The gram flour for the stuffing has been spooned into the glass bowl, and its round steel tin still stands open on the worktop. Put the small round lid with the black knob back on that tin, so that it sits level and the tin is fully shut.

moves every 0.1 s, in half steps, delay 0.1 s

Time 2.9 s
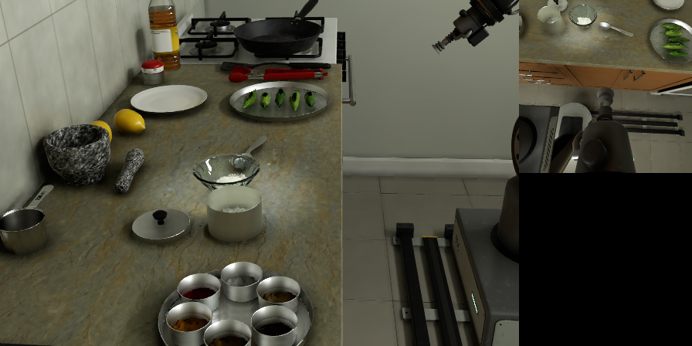C527 R580591543427567508490478597040e609522459

hold
R489502495
R472504489501500498500
R452506481504502495500
R435508473506504492500
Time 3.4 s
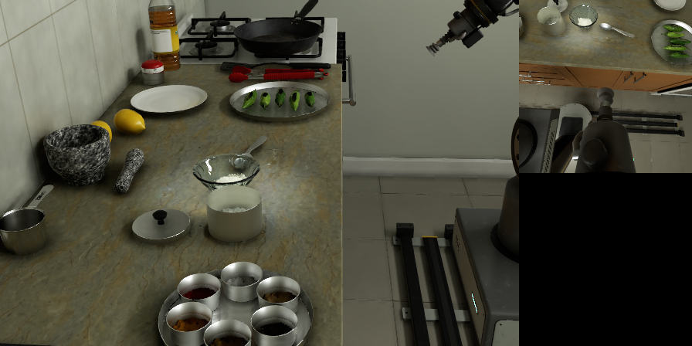C527 R574592541428568509490477597040e609522456

R422508469511504487500
R413512464514504485500
R409514462517506484500
R409514462517506484500
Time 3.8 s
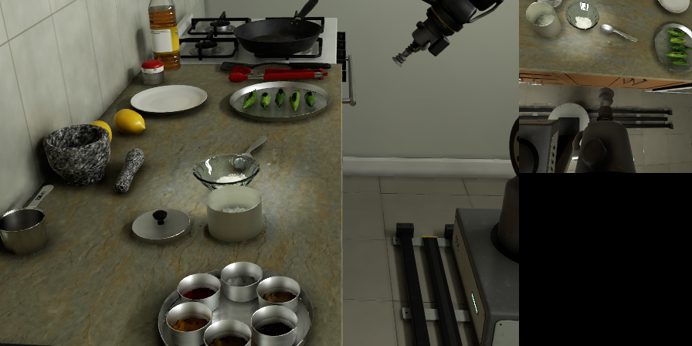C527 R558594534435574517490470595040e610523449

R407514463517504484500
R407516463515504487500e485502490
R409516462512502490500
R409518462508500493500
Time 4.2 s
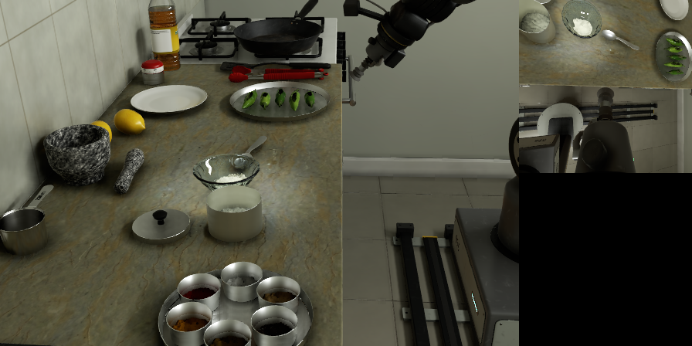C527 R535598525445578529489459591040e607524444

R407518463504498495500
R407518463499496497500
R413520464496494500500
R420522468494494499500
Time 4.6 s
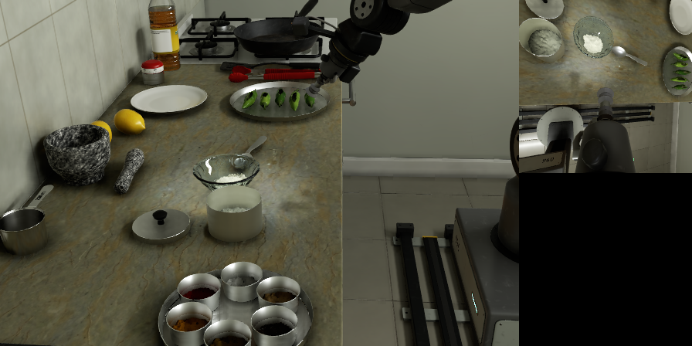C527 R515602517446580528486459590040e602523454

R428520469493494496500
R443512476493494496500
R453506482493496496500
R458508482495498497500
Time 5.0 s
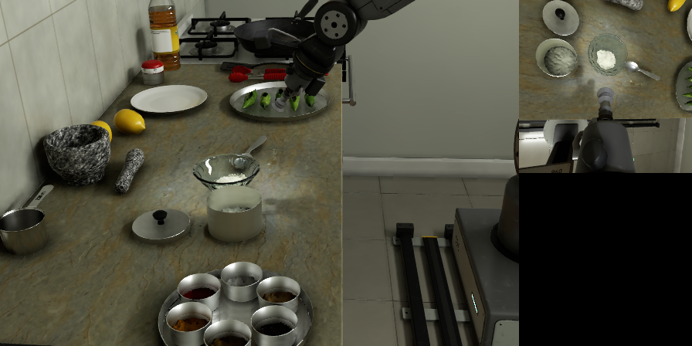C527 R502605512448583521481464591040e600523475

R460514482495498496500
R448516479494496490500
R426522473490494484500
R414530467489494477500e406540552
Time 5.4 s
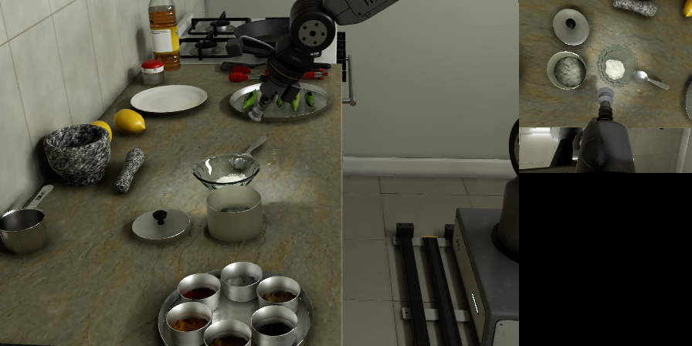C527 R492608507452586516477470592040e595526485

R411532463491494473500e391546527
R413534460490492471500e387558521
R416536463491494469500e385572522
R418538467491494469500
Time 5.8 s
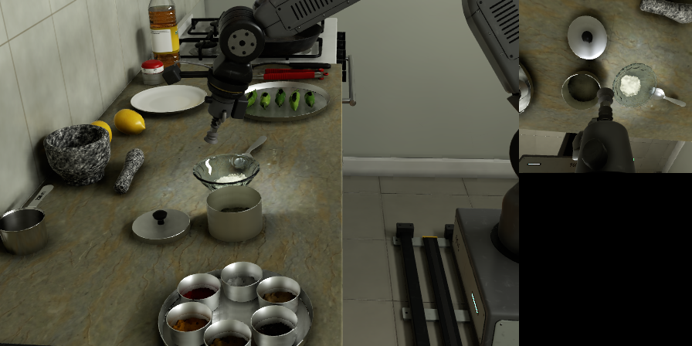C527 R470616499475596506466485593040e566541495

R420542468491496469500
R429546472494496471500
R441546475496496476500
R458538482498498486500
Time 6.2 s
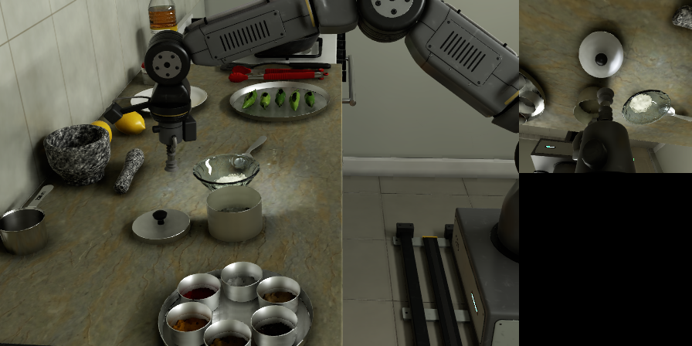C527 R454626492497600501461498592040e542563492

R472532489499500493500
R485520495
hold
hold
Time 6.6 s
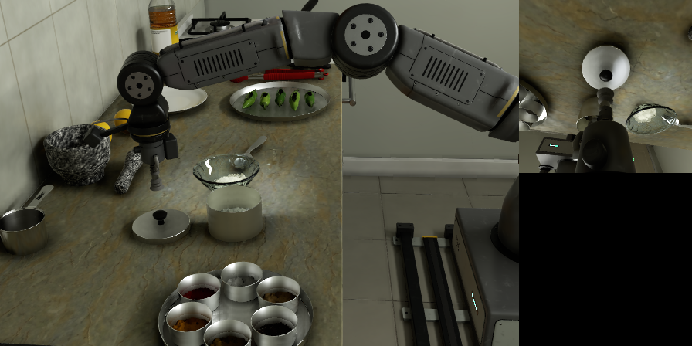C527 R450631491501600500461500592040e537570489

hold
R500504500
R499520502
R499536502
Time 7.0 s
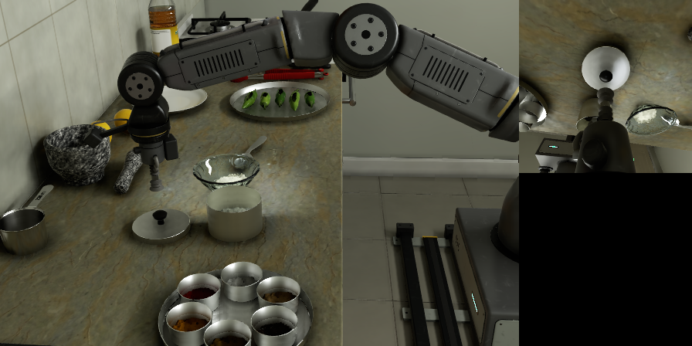C527 R450633491500600500461500592040e537571490

R499544502
R500542500500500500460
R500534500
R500524500
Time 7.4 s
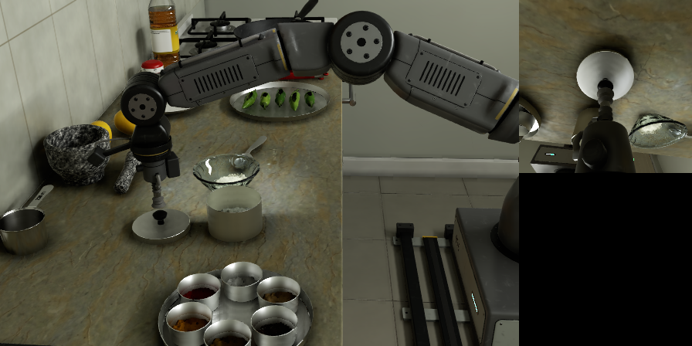C527 R450642491500600500461500592040e536574490

R500514500
R500508500
hold
hold
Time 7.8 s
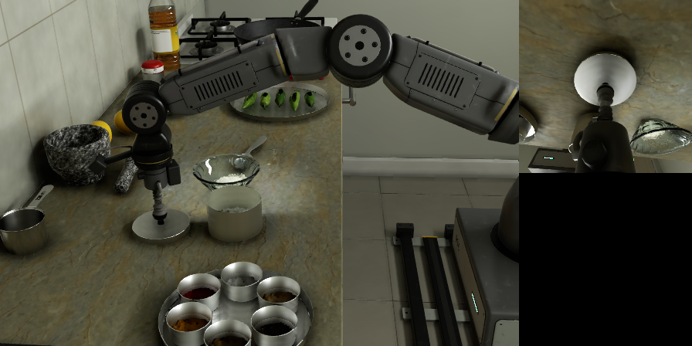C527 R450644491500600500461500592000e536574490

R500490500e502502505
R500474500
R500452500
R503432499
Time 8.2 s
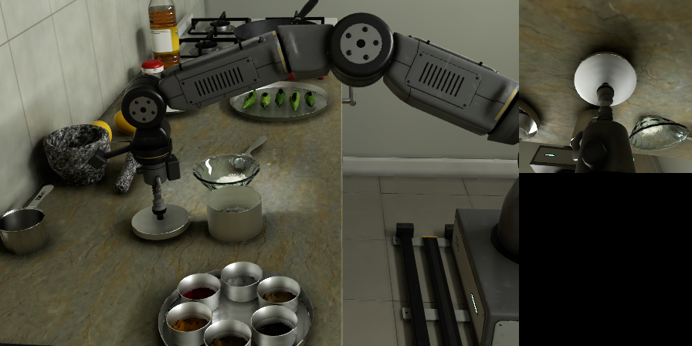C527 R450640491500600500461500592000e536574491

R512418499
R523410498
R550426498
R577452498e570414525
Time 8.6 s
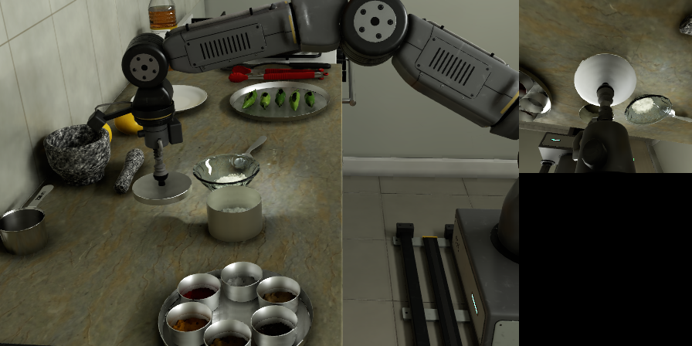C527 R454622490500600500461500592000e540565490

R595476497e581416526
R597496496
R587510496
R569514496
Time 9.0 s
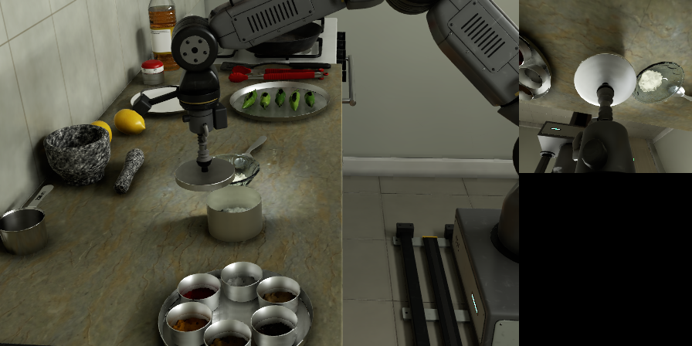C527 R477618490500600500461499592000e560544494

R545516500
R527516500
R512512499
R503504499
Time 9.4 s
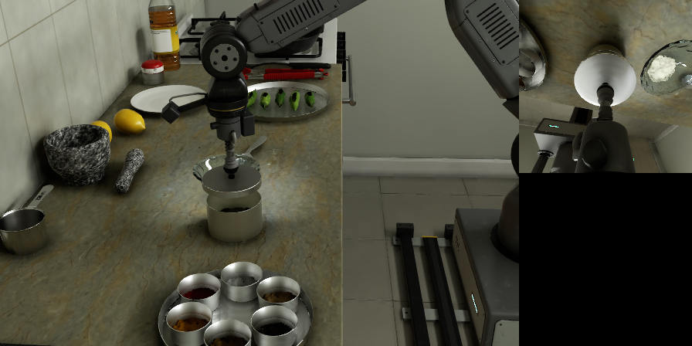C527 R484622490500600500461500592000e565541493

hold
hold
R499512502
R499526502
R500530500
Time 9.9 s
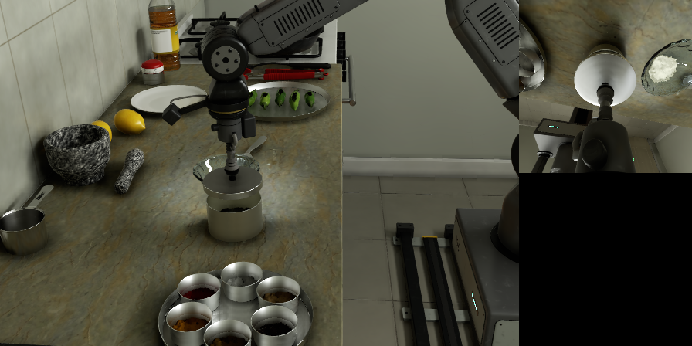C527 R483624490500600500461500592000e564542494

R501526498e492510512
R500520500e495510511
R499516502
R500518500
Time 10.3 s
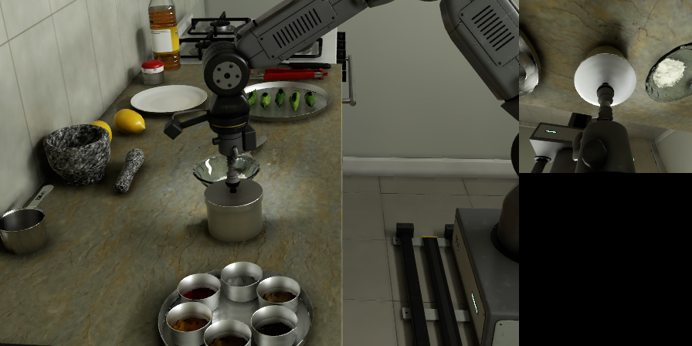C527 R483629490500600500461500592000e563543495

R500520500
R500520500
R500530500e488506497
R500536500e486506493
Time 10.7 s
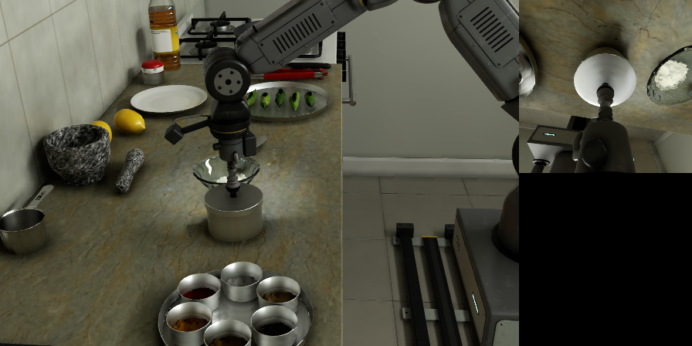C527 R483631490500600500461500592000e561544495

R500536500e487508494
R500530500
R500530500
hold
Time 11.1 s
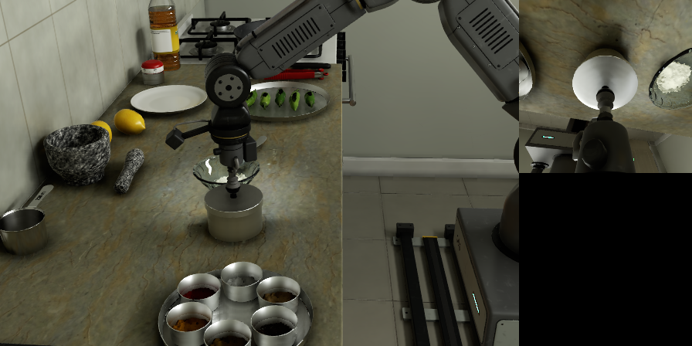C527 R483633490499600500461499592000e561544494

hold
R500530500499500497530
hold
hold
hold
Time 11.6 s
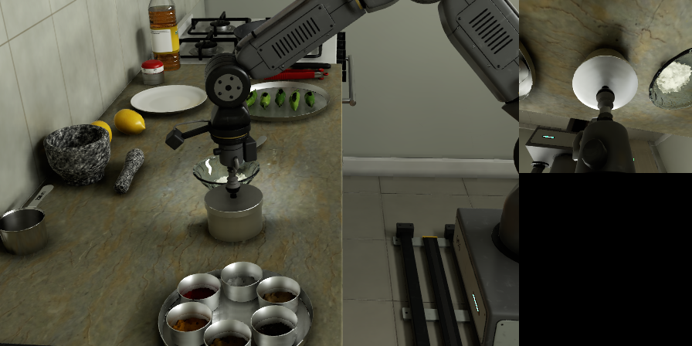C527 R483633490499600500461500592040e561544494

hold
hold
R500518500
R500494500
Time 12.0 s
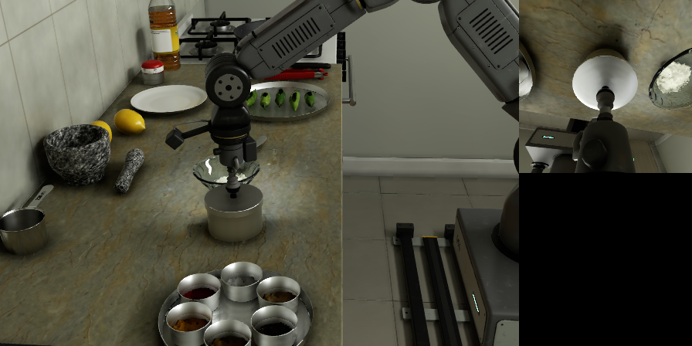C527 R483633490499600500461500592040e561544494

R500472500500500500500
R503454499502500505500
R505446498504500515500
R508444497505500527500
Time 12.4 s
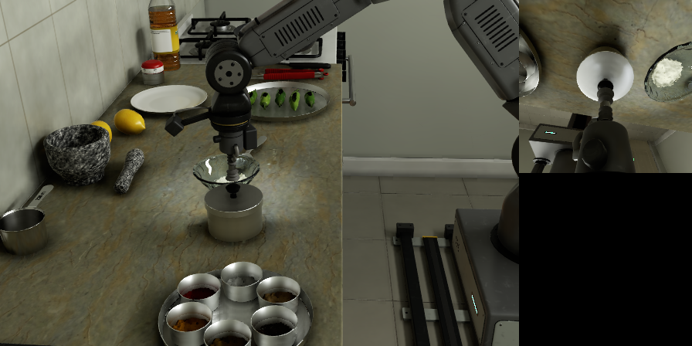C527 R484624489494600501461497592040e566539491

R512444499507500532500
R516446499507500535500
R518446495507500537500
R522448495507500537500
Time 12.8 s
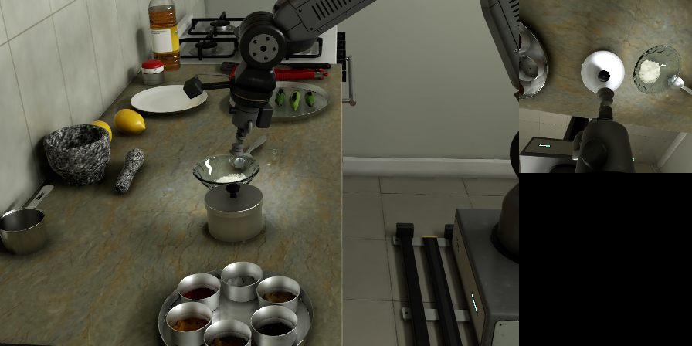C527 R487612489468595506464482592040e582528482

R527448495507500535500
R530450493507500535500
R529456492507500532500
R525466494505500527500
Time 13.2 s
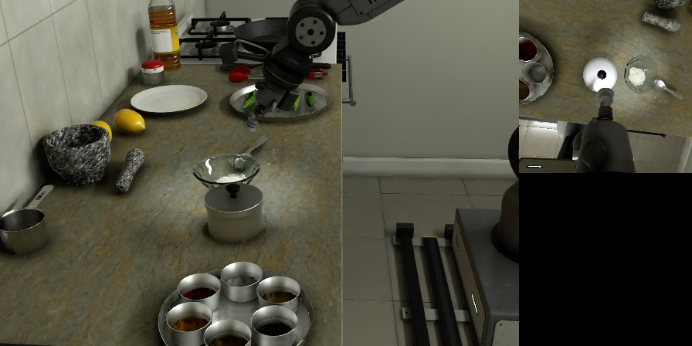C527 R493601487445583511471468590040e598523467

R516478499503500517500
R509490500501500507500
R502498501
hold
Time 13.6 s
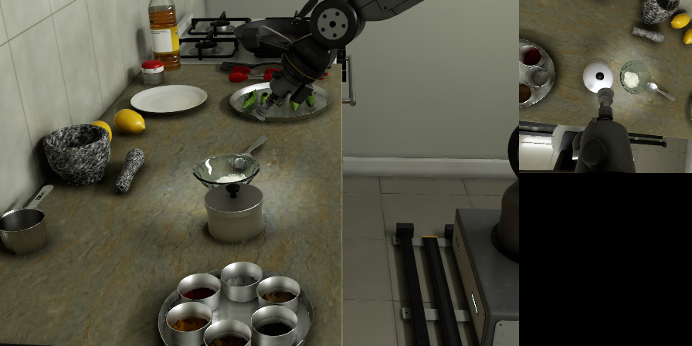C527 R496598487438578512474465590040e603522460

hold
hold
hold
hold
